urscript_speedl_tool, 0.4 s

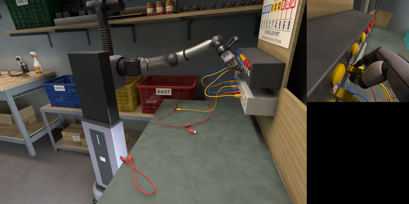R 429 226 907, 57 79 -22, -34 -1 -94, 6, tips 8 27 103, 13 54 106, 5 38 53, -9 36 47. Base. Camera 521, -3 39 92, 100 7 0

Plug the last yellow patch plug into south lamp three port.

speedl(in_tool([-0.059, 0.004, -0.109, 0.00, 0.00, 0.00]), a=5)
rq_move(224)
set_thumb([0.005, -0.004, 0.003])
set_index([0.000, 0.000, 0.000])
set_middle([0.000, -0.003, 0.015])
set_ring([0.000, -0.005, 0.012])
set_base([0.000, 0.000, 0.000])
